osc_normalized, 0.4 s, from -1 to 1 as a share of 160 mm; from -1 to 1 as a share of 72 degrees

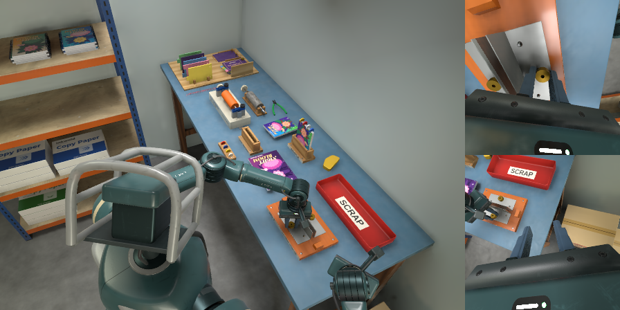R 460 -276 1058, 63 18 -76, 26 -97 -1, 40. L 548 5 855, 1 0 -100, -75 66 0, 24. Base. Camera -51 -375 1898, 45 55 -71, 78 -63 0

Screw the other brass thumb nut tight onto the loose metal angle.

[0.000, 0.000, 0.000, 0.000, 0.000, 0.000, 0.27, 0.004, -0.003, -0.001, 0.004, 0.005, -0.686, 0.99, 0.000, 0.000, 0.000]
